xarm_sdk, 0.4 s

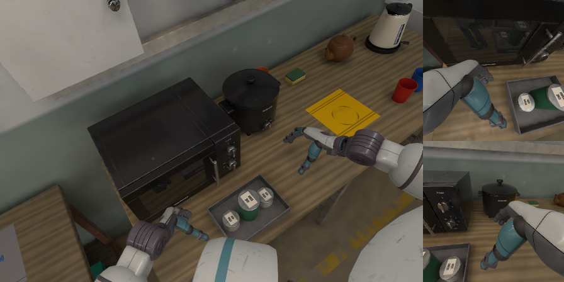R 592 57 174, -13 48 -87, 92 39 8, 112, tips 22 -8 153, 30 124 155, 6 124 154. L 296 375 103, 17 -62 -77, -61 -68 41, 112, tips 22 8 153, 30 -124 155, 6 -124 154. Camera 1 173 1021, 57 19 -80, 20 -98 -9
right.set_servo_cartesian([591.7, 57.1, 173.5, 174.7, -29.6, 115.5])
right.set_gripper_position(799)
right.move_thumb(21.6, -8.2, 153.0)
right.move_index(29.8, 124.0, 154.7)
right.move_middle(5.8, 124.1, 154.5)
left.set_servo_cartesian([296.3, 375.3, 102.6, 151.7, -29.6, -26.9])
left.set_gripper_position(798)
left.move_thumb(21.6, 7.8, 153.1)
left.move_index(29.9, -124.1, 154.7)
left.move_middle(5.8, -124.5, 154.4)

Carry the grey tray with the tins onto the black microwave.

right.set_servo_cartesian([573.6, 66.5, 113.9, 176.6, -22.9, 128.5])
right.move_thumb(21.5, -8.4, 152.9)
right.move_index(29.9, 124.6, 154.6)
right.move_middle(5.8, 123.9, 154.5)
left.set_servo_cartesian([294.1, 371.8, 72.3, 172.5, -31.7, -40.2])
left.set_gripper_position(797)
left.move_thumb(21.6, 8.0, 153.1)
left.move_index(29.9, -124.2, 154.7)
left.move_middle(5.8, -123.8, 154.4)
